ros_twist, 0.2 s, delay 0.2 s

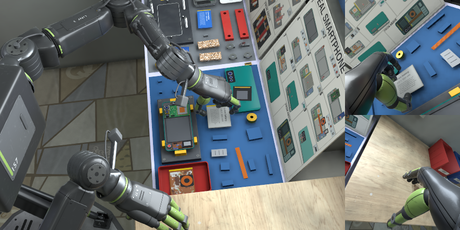R 491 -155 175, 0 0 -100, 100 0 0, 96, tips 15 -12 123, 21 106 124, 4 106 125, -13 107 122, -28 104 102. L 552 254 25, 1 0 -100, -98 -21 -1, 39, tips 15 -10 115, 15 -84 116, 6 -43 74, -10 -40 66, -21 -39 60. Base. Camera 740 -680 1264, -20 58 -79, 97 20 -9

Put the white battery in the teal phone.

right_twist: {linear: {x: 0.000, y: 0.000, z: 0.000}, angular: {x: 0.00, y: 0.00, z: 0.00}}
right_gripper: {position: 0.096}
right_thumb: {thumb_x: 0.000, thumb_y: 0.000, thumb_z: 0.000}
right_index: {index_x: 0.000, index_y: 0.000, index_z: 0.000}
right_middle: {middle_x: 0.000, middle_y: 0.000, middle_z: 0.000}
right_ring: {ring_x: 0.000, ring_y: 0.000, ring_z: 0.000}
right_little: {little_x: 0.000, little_y: 0.000, little_z: 0.000}
left_twist: {linear: {x: 0.000, y: 0.001, z: -0.032}, angular: {x: 0.00, y: 0.00, z: 0.00}}
left_gripper: {position: 0.039}
left_thumb: {thumb_x: 0.000, thumb_y: 0.000, thumb_z: 0.000}
left_index: {index_x: 0.000, index_y: 0.000, index_z: 0.000}
left_middle: {middle_x: 0.000, middle_y: 0.000, middle_z: 0.000}
left_ring: {ring_x: 0.000, ring_y: 0.000, ring_z: 0.000}
left_little: {little_x: 0.000, little_y: 0.000, little_z: 0.000}
cmd_vel: {linear: {x: 0.000, y: 0.000}, angular: {z: 0.00}}
